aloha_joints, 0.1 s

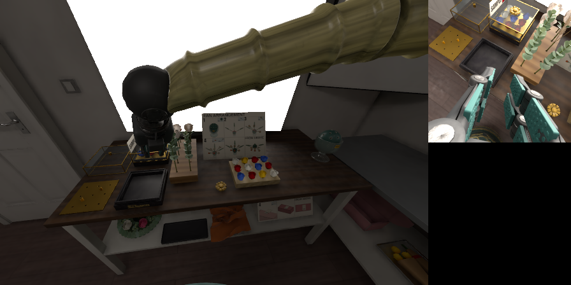R joints 135 14 87 124 96 58 -94, 455 248 1145, 42 43 -80, 56 -82 -14, 26. Torso joints 526. Base. Camera 138 14 1394, 82 13 -55, 16 -99 0
[2.363, 0.247, 1.517, 2.163, 1.677, 1.010, -1.646, 0.23, 0.526, 0.000, 0.000, 0.000]

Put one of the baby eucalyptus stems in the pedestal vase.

[2.307, 0.310, 1.438, 2.239, 1.463, 0.917, -1.659, 0.23, 0.526, 0.000, 0.000, 0.000]
